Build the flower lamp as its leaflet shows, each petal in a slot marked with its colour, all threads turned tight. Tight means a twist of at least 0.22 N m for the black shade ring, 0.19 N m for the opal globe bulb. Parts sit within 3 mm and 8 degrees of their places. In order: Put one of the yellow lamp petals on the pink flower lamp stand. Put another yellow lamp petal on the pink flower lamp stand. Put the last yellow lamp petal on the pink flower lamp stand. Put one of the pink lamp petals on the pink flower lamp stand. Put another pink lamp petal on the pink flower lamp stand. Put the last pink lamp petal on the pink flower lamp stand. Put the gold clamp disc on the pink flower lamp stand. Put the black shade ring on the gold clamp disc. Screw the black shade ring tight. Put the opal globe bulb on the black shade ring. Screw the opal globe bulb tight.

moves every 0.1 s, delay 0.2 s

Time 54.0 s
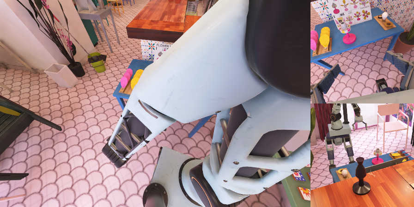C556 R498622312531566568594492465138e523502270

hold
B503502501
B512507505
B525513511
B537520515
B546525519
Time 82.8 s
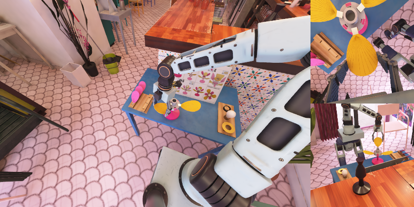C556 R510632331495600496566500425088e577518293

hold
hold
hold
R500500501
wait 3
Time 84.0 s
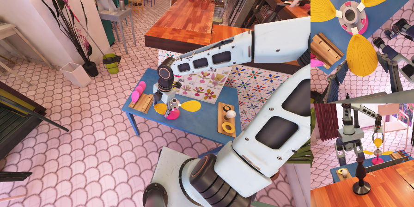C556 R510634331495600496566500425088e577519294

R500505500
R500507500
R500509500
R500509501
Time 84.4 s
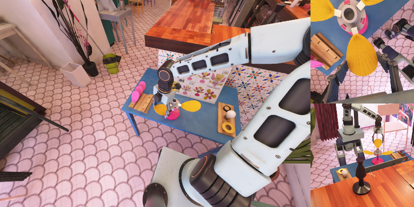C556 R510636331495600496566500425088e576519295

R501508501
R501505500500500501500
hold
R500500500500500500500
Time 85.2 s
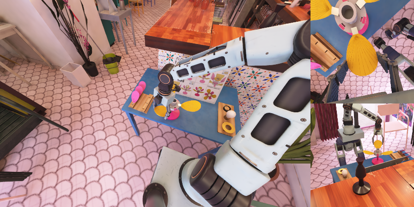C556 R510640331494600496566501425088e576521297

hold
hold
hold
R500493500
R499484502
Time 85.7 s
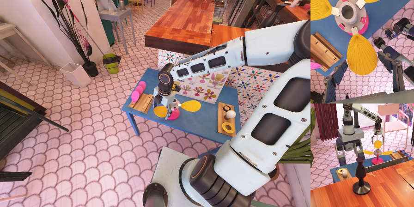C556 R510640331494600496566500425100e576521297

R493473510501500500500
R486466520503500501500
R475472534512499503500
R467484545522497504495e479489497
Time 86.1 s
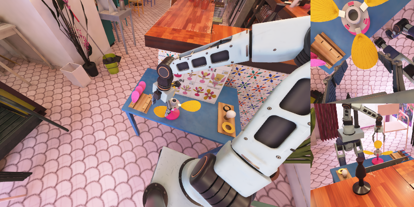C556 R508631334494600497566502425100e576519295

R460496550527495503500
R457506548527494500492e454491509
R454515542521492495500e450506526
R453522537515491490494e448521540
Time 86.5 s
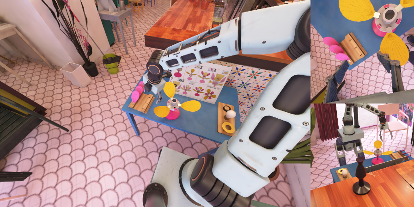C556 R493626354490596527570526433093e567515294

R453530535510490486500
R454533531507489482494
R458533526504490480500
R464530521501491481497
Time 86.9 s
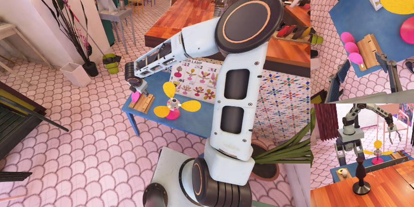C556 R474636370501590544583524449083e545523309

R474524514499493485500
R485516508499495490500
R494507503
hold
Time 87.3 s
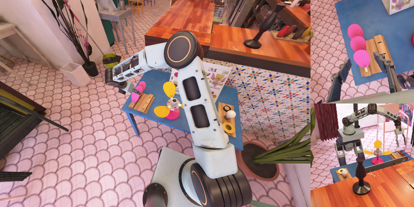C556 R461647378518588545591502459076e521541321

hold
R500508503
R501517505e498512506
R502525507e497517508
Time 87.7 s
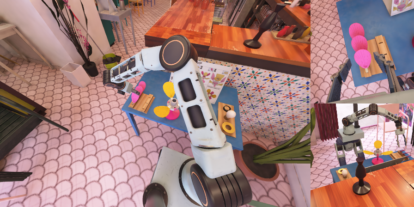C556 R459649379519587545592500461076e517543321

R503529508e496519508
R502526506e496517507
R502520505e497513505
R501510503501500500500e498507503
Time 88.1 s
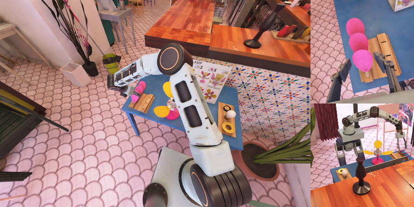C556 R460659382519587545592500461076e516549324

hold
hold
R500500499500500500483
R500500500
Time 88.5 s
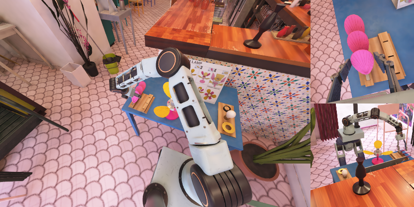C556 R461663383520587546592500461076e515553326

hold
hold
hold
hold
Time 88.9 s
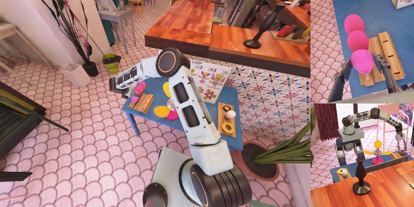C556 R461663382520587546592500461065e515553326

R500494500
R500486500
R500477500
R503470500
R514463498500500501500
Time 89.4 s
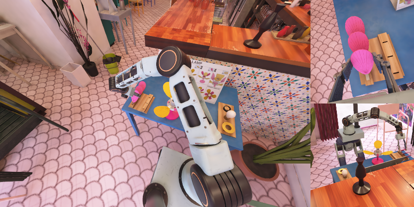C556 R461661382519587546592500461064e516551325

R527461495500500503500
R540462493501502508500e549460484
R547466493501503512500
R551468493501503514500
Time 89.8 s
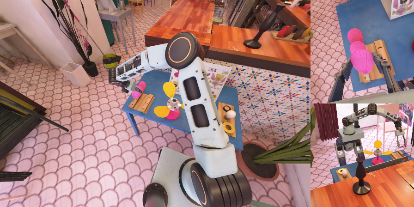C556 R469644381516587547592504461064e530535319

R551469492501505516500
R551472491500507516500
R553474491500508514500e547471453
R554477491499509509500
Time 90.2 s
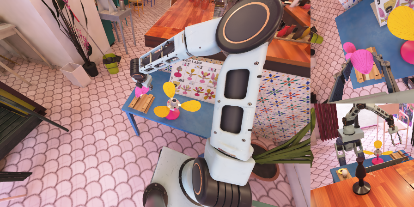C556 R487631378502588548587522457064e549521307

R556480492498511502500
R558483491497513493500
R558487490496514484500
R560489490496515478500e488493493
